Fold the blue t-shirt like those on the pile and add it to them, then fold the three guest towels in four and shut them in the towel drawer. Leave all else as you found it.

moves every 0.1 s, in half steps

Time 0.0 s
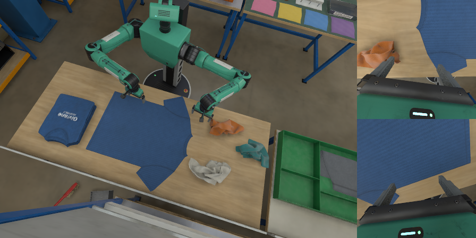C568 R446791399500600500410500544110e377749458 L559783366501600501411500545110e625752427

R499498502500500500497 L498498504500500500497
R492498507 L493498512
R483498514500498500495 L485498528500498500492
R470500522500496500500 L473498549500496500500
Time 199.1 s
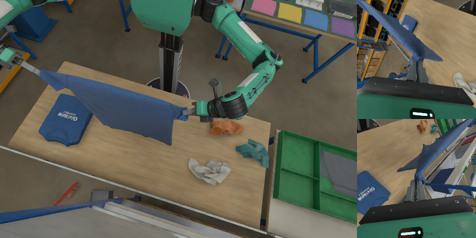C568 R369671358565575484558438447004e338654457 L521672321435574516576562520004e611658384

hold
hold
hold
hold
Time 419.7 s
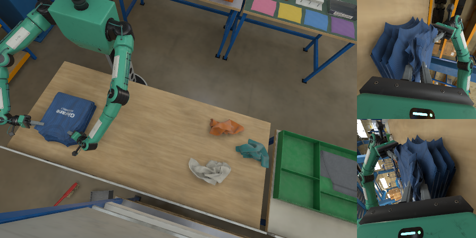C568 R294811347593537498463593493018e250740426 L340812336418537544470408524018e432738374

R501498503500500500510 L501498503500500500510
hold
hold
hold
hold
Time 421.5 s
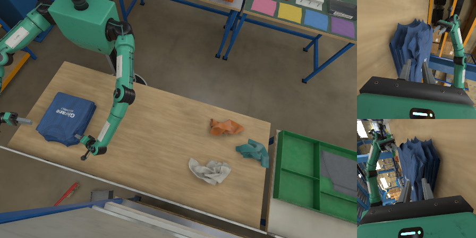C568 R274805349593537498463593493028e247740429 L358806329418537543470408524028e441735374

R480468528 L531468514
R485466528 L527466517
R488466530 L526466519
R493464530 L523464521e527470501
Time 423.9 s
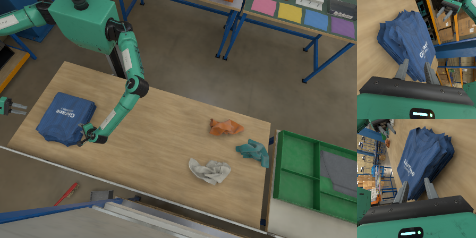C568 R273790363586551498455573449043e228719446 L365791340424551540486427566043e461714377

R513498505472486510500 L491498509470514504500
R514498503474486511503 L491498509470514504500
R515498501473486513500 L488498509470514504500
R517498502471486512503 L488498509470514504506
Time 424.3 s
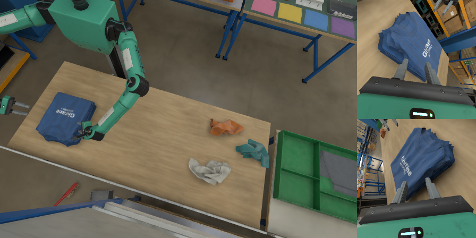C568 R276791363582556496456559432046e226717449 L363791341426556537495441581043e462713378

R516498504472486510500 L488500509470514504500
R518498505472486510503 L487500511469514506500
R521498502472486510500 L484500512469514506500
R522498501471486512503e500494500 L483498511470514504505
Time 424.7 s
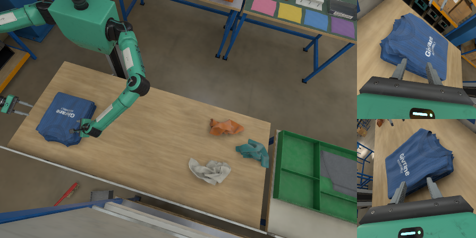C568 R280791363578562491461537415055e225716451 L359792343427562531508463593054e463712378

R521500502471486512500e500492500 L483498511470512504500
R521498502472486510500 L481500510470512504503
R524498502472486510500 L480500512469514503500
R525500500474486511508 L478500515470514504505
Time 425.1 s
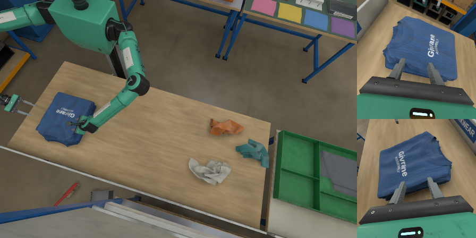C568 R284791363575565486468517407055e224714453 L355792345428565524517483597057e463710378

R528500499475488513500 L476500514472512501500
R534500500478488515509 L472502514474512497510
R548504496490492518500 L456504519483508489500
R562510490500498521508 L441510525492502482507
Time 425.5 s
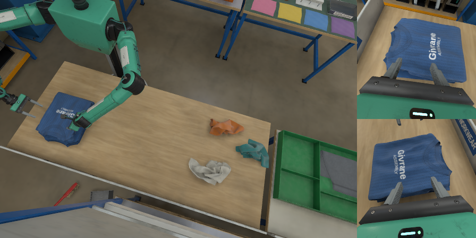C568 R294792362567572483475500403080e225711450 L346793349433572518526500597079e457706376

R567514489505500521500 L435514524493500480500
R567518489505500521510 L437518525494498481510
R563524489506502523500e557474437 L440524522494498478500
R557534492506502523500e556496439 L448534520494500477500
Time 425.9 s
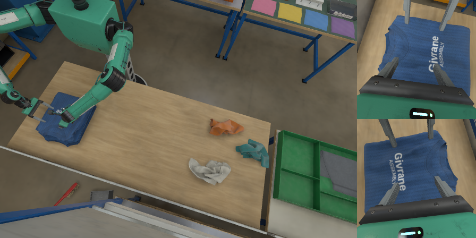C568 R308797360554583485475500403090e236703437 L332799353446583514525500597089e435697375

R539546496505500516500e537524456 L466546513495500484500
R519556499502500508500 L483554507496500491500
R507550499502500505500 L494550503498500495500
R502536501 L501536503e492540493
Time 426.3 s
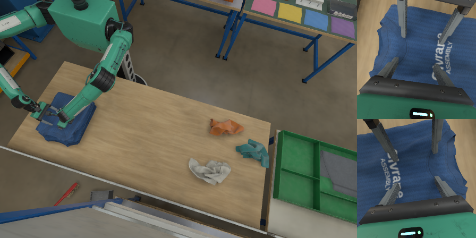C568 R312807359549586488475500403090e242708430 L328809354451586513526500597089e422699375

R495516504499500502500 L512516499e513532493
R482504508 L524504497e523520494
R469498511 L535498494e530512496
R461500513 L541500492e534514496
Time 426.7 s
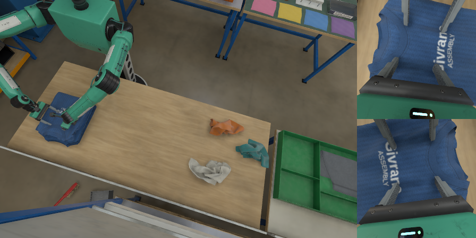C568 R307810360548587487475500403090e241710432 L334811353451587513526500597089e426702374

R456500515 L547502489e545514497
R451500515 L551502489e552524496
R450500516 L554500488e551522498
R450500516 L554500488e550522500
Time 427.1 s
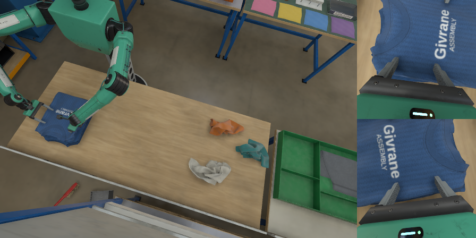C568 R296810363548587487475500403090e235711438 L345812350451586513526500597089e437705373

R451496515 L551496489e554524502
R453492515 L550492491e550514504
R464478517e478504529 L543478496e542498507
R476464519e477502531 L530464503e536490508
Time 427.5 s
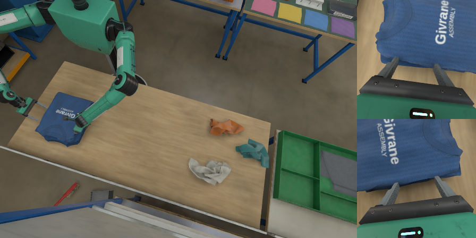C568 R287808366548587487475500403090e229711445 L354810348451586513526500597089e449706375

R494458524e483492527 L516458516e530488507
R511456526 L505456528e517478507
R522458526 L494460536e502470505
R530464525 L487464536e495472504
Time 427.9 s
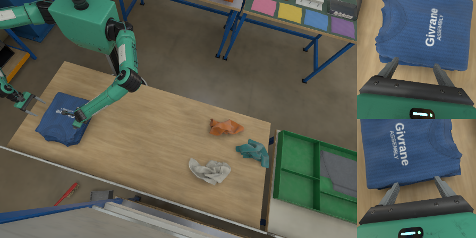C568 R289798371548587487475499403090e226707451 L355800354451586512525500597089e453700377

R535470524e498490504 L483470536e489476503
R535476519e498504504 L481476535e486478501
R530482516e500504500 L482482529e484484500
R523486512 L487486520e487490500
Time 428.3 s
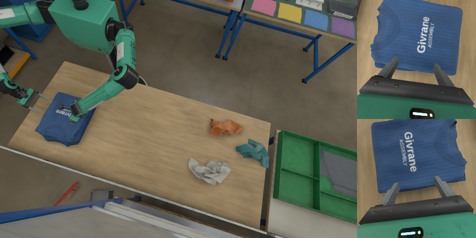C568 R296794375548587487475499403090e225705452 L351795360452587513525500597089e451694377

L494490511e494500499
R505496503
hold
hold
hold
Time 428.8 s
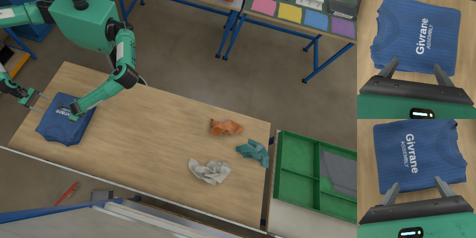C568 R297793375548587487475500403090e225704452 L350795361452587513526500597089e450693378

L498496504501498503500
L487492507501498507500
L473484508502496513500e497512496
L461472509505494521500e502514496
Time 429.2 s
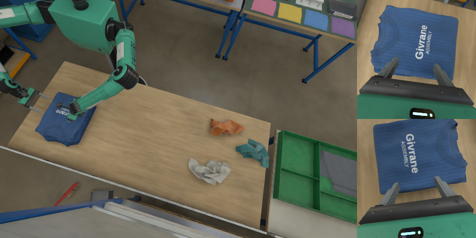C568 R297793375548587487475500403090e225704452 L346792362445583513523500597089e450694377

L450462509504490530500e511522497
L442452507506486535500e514530496
L439440499506482540500e514532496
L439428490506478544500e515532497
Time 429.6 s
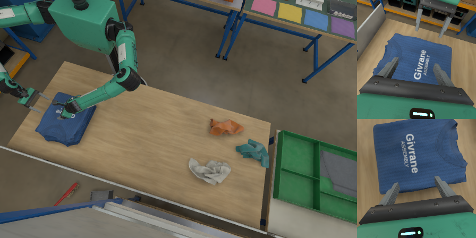C568 R297793375548587487475500403090e225704452 L332781362424564508511501599089e453697377

L442422480505472546500e520538497
L453420465506464544500e520544497
L469418452506456540500
L488426439507450533500
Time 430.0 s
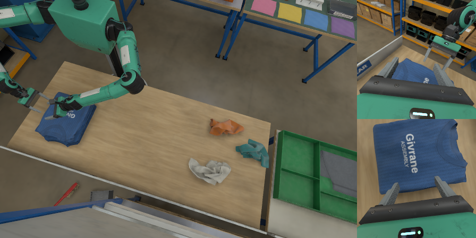C568 R297793375548587487475500403090e225704452 L323766355410541489487497599089e457704377

L508436431510446528500e529550502
L527454428512444520500e526552503
L549478431516442509500e525550504
Re503502495 L565498439522444498500e526546507
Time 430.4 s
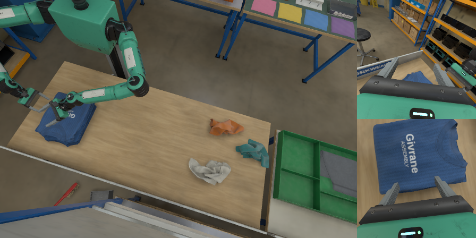C568 R297793375548587487475500403090e225704452 L330757337419533451444483581089e463713378

L577518455527448487500e528544506
L584534475531454480500e525542509
L589544496534462471500e520536509
L593548516538470464500e522528510
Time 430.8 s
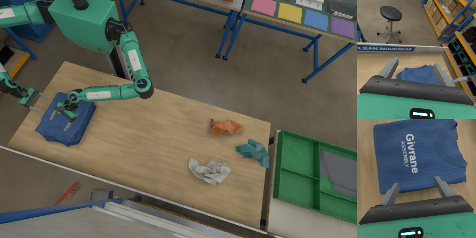C568 R297793375548587487475500403090e225704452 L349765333446559440418480553089e469721380

L592546536540478460500e520518509
L591540551541488458500e514512508
L585530562541496458500e512512507
L578520570542502461500e511512506
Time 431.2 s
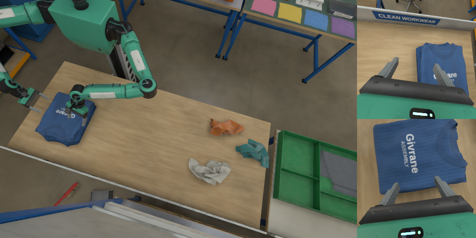C568 R297793375548587487475500403090e225704452 L368772344473587459410492543089e474725382

L571510575540508465500e511512506
L565502574538512468500e507504504
L559496568533514472500e507504504
L550490559528514477500e505506503
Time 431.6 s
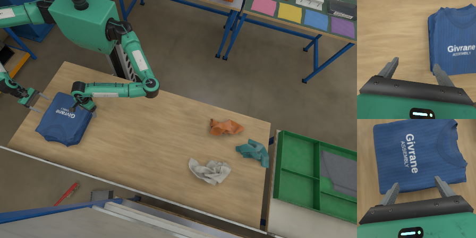C568 R297793375548587487475500403090e225704452 L380773358489598483413499549089e478726384

L541490550526514482500e504504502
L531490539519512485500e500504500
L521490528512508491500e500502500
L512494516507504495500e500504500
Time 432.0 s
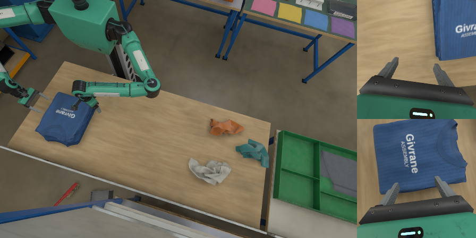C568 R297793375548587487475500403090e225704452 L388771367499600499418500557089e479727385

L505496507
hold
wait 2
R504496500501500498500 L502500501500500500500
R515492497498502495500
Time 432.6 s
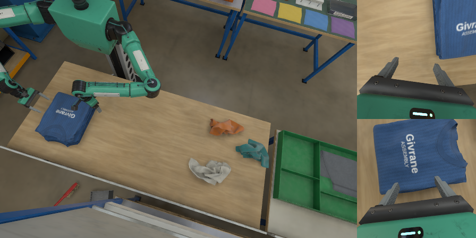C568 R297793375549587487475500403090e225704452 L388771367500600500418500557089e479727385

R527486492495502488500
R542480486493504483500e501514494
R554470479490506476500e507510488
R564460473488510471500e507512488
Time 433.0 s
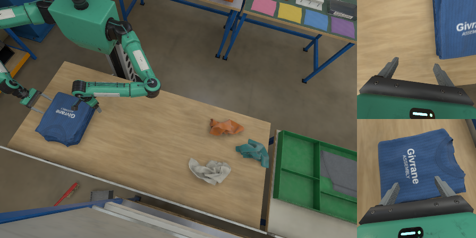C568 R304790372557581483472499404090e226706451 L388771367500600500418500557089e479727385

R570450467487512466500e503522490
R572440459484516462500e504524488 L499496502
R570432454483522459500e504530488
R564424448484526457500e504532488
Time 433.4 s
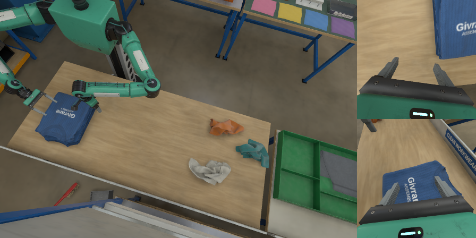C568 R320777363574558466460498409090e227710449 L388771367500600500418500557089e479727385

R553420444487530457500e508530486
R541422440489536458500e508538486
R526426439492542459500e506542489 Le498502499
R510434439498548462500
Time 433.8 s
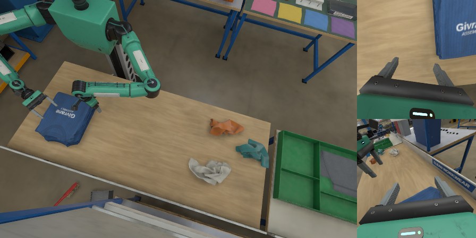C568 R329760350576531443438508422090e228715446 L388771367500600500418500557089e479727385

R494454444505550469500
R480470448513552473500e507544490
R468488458520552479500e510548490
R459512471529550488500e509542491
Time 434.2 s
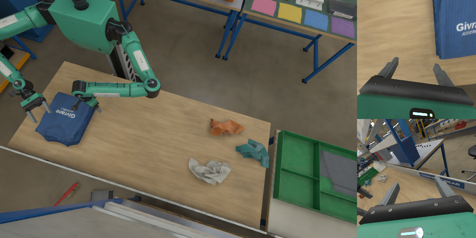C568 R325754338554525420417529453090e229723445 L388771367500600500418500557089e479728385

R454528489534546496500e508532493
R451542507541542504500e508526493
R451548523546534511500e505516496
R455550541550526516500e506510494
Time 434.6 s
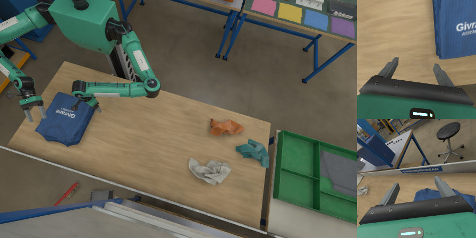C568 R315762338527551418407535491090e230729444 L388771367500600500418500557089e479728385

R457546559552518521500e506504494
R464540571553508524500e502500496
R469530579552500521500e501500498 L501498503
R473520583550494520500e501500498
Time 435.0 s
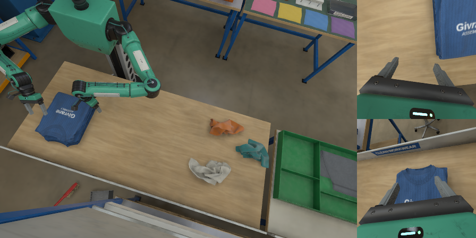C568 R306772353511582443402519509090e230729444 L388771367500600500418500557089e479728385

R478512586550490518500e502496496
R484506584546488516500e503494495
R485498578543486514500e502500496
R488492573537484511500e502498496
